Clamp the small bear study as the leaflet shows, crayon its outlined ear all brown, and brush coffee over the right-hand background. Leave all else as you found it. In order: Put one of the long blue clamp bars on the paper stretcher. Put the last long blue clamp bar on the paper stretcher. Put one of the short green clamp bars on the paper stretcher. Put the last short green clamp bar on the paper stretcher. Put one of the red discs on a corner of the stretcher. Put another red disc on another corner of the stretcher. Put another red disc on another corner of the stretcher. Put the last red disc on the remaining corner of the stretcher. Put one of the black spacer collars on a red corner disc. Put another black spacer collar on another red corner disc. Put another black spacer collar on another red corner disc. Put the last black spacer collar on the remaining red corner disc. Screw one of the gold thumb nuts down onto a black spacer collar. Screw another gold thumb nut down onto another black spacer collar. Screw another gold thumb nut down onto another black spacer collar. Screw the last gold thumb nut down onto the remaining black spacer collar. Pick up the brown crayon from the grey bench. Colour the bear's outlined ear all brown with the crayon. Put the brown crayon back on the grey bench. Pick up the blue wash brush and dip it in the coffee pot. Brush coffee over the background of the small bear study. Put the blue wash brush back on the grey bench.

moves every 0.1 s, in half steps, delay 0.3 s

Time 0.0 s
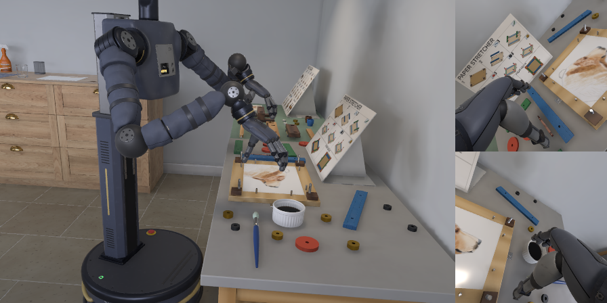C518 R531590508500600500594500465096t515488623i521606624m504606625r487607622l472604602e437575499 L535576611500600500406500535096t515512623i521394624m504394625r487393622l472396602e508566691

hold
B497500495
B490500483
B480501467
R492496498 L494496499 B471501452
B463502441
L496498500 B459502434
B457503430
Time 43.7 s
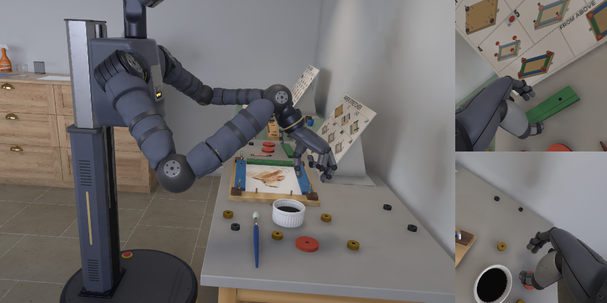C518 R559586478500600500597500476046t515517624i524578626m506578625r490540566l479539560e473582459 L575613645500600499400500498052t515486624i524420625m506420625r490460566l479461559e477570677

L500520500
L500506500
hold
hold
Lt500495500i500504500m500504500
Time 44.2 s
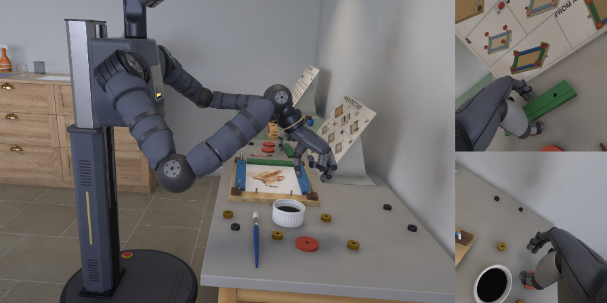C518 R559587478500600500597500476046t515517624i524578626m506578625r490540566l479539560e473582459 L575621645500600500400500498052t515486624i524420625m506420625r490460566l479461559e476573675

Lt500494500i500505500m500505500
Li500505500
Lt500496500i500505500m500505500
Lt500496500i500505500m500505500
Li500505500
Lt500496500i500505500m500505500
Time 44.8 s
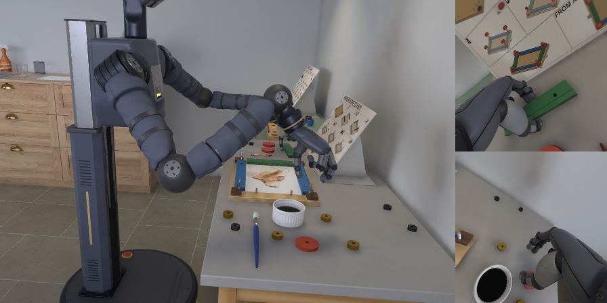C518 R559587478500600500597500476046t515517624i524578626m506578625r490540566l479539560e473582459 L575620645500600500400500498041t515481624i524425625m506425625r490460566l479461559e476573675

Lt500496500i500505500m500505500
Lt500499500i500501500m501500500
Lt500491498i499503499m500502499r500500499l500500499
Lt501483496i499507498m500506498r500500497l500500497
Lt502479495i499510498m499509497
L499494497t502481495r500500497l501499497
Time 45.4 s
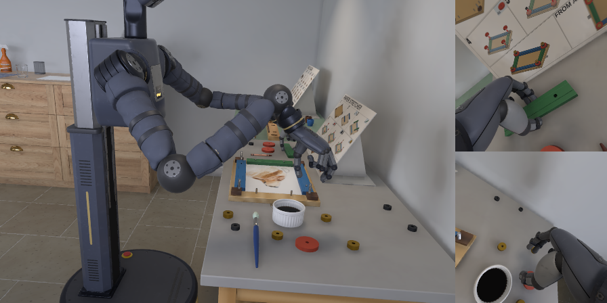C518 R559587478500600500597500476046t515517624i524578626m506578625r490540566l479539560e473582459 L575620645500600500400500498034t515479625i524430626m506430625r490460566l479461559e476573675

L496466484500506500500t502480495i499511498m500510497r500500497l501499498
L491436464500514500500i499512497l501499498
L481430430500526500500r500500497l500500498
L473440400500536500500
L469456384502542501500i498511497r500499497l500500498
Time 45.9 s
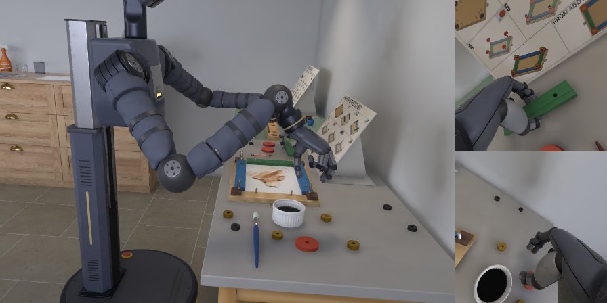C518 R560587478500600500597500476046t515517624i524578626m506578625r490540566l479539560e473582459 L575616643500600500400500501031t515476624i524431626m506430625r490460562l479460555e476572676

L468466381502546501500
L468474378499546502500e534502471
L466480377499546502500r500499498l500499499e535504465
L466486377499546502500e538506455
L467490376498546499500
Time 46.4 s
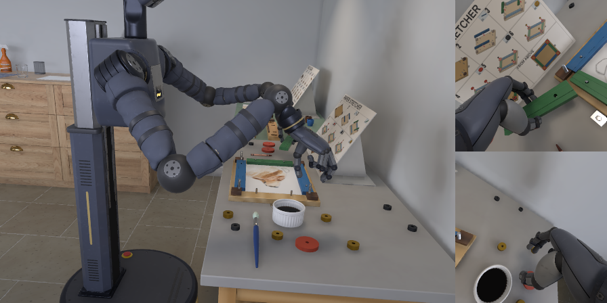C518 R560587478500600500597500476046t515517624i524578626m506578625r490540566l479539560e473582459 L567603615500600501407500536031t515476624i524431626m507431625r490459558l479460552e482570673

L469492377498546499500
L467494376499546502500r499499499l500499499
L467496376499546502500
L466500377500546500500
L466504377500546500500
